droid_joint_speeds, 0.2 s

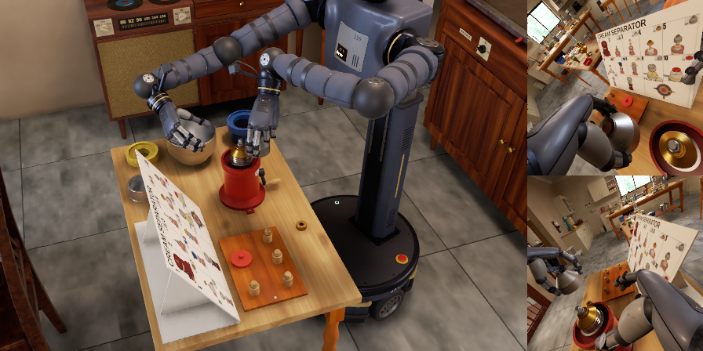R joints 66 14 -41 40 110 -89 -12, 610 -45 222, -66 56 -50, 65 76 0, 89, tips 15 -5 124, 23 99 125, 6 99 125, -10 40 66, -21 39 59. L joints 102 25 -97 108 68 -104 120, 525 102 244, 0 0 -100, -76 -65 0, 61, tips 16 -8 124, 24 -84 126, 7 -84 125, -11 -43 56, -22 -42 51. Torso joints 706. Base. Camera 1229 1145 1228, -43 -62 -66, -82 57 0

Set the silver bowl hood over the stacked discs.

[0.01, -0.01, 0.00, -0.01, 0.00, 0.00, 0.00, 0.08, 0.000, 0.000, 0.000, 0.000, 0.000, 0.000, 0.000, 0.000, 0.000, 0.000, 0.000, 0.000, 0.000, 0.000, 0.000, 0.46, -0.71, -0.33, -0.51, 0.53, 0.25, 0.21, 0.52, 0.000, 0.000, 0.000, 0.000, 0.000, 0.000, 0.000, 0.000, 0.000, 0.000, 0.000, 0.000, 0.000, 0.000, 0.000, -0.001, 0.000, 0.000, 0.00]
